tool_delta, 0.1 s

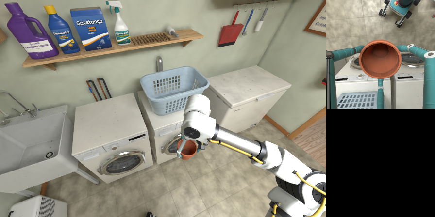R 110 605 297, 0 100 1, -98 0 22, 83, tips 0 -49 199, 42 24 199, -41 24 199. Base. Head 13 47. Camera 895, -1 73 69, 100 1 0

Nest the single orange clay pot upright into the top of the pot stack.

R498503500501500500485t500509499i489492499m511493499 B496496493
